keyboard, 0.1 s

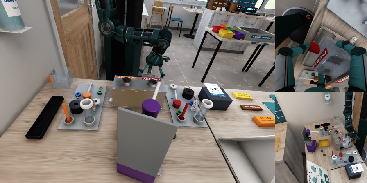R 109 436 668, -12 98 -17, 0 -17 -99, 88, tips 0 -44 152, 48 28 152, -50 29 152. Base. Camera 505, 6 62 78, 100 -10 0

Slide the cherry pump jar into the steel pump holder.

> f1 s6 x15
